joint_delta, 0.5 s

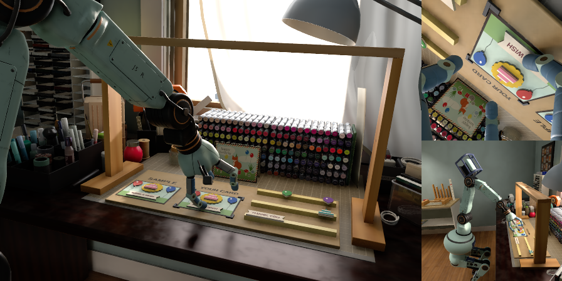R joints 21 -1 118 0 15 -112, 497 -196 58, 50 -27 -82, 3 96 -29, 80, tips 0 -48 147, 43 25 148, -41 24 146. Torso joints 23. Base. Camera -275 -432 408, 91 30 -28, 32 -95 4

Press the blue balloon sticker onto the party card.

R522564401514509488499t500500499i498498499m500500500 B500500500
